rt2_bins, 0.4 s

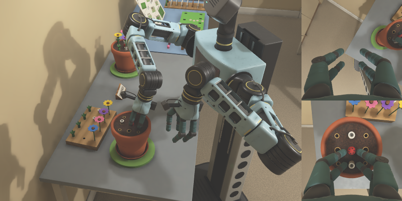R 422 20 180, 23 -14 -96, -49 -87 1, 22, tips 18 -20 131, 19 19 131, -19 19 131, -19 -19 131. L 361 273 330, 26 -1 -96, 0 -100 0, 35, tips 19 26 131, 19 -26 131, -19 -26 131, -19 26 131. Base. Camera 686 914 1038, -27 -73 -63, -94 34 0

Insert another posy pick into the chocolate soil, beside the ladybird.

0 128 128 132 128 128 128 195 128 128 128 128 128 128 128 128 128 128 128 128 128 128 128 128 128 128 173 128 128 128 128 128 128 128 128 128 128 128 128 128 128 128
